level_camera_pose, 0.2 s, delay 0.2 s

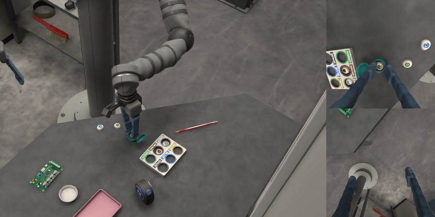R -463 1053 879, 0 100 0, -96 0 -29, 124. L -23 1214 822, 10 98 -15, -57 18 80, 21. Camera 2048, 6 79 61, 100 -7 0
R384763470500600500404500471124 L494803456510598485443518580021

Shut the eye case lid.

L494801455521596480430529565021
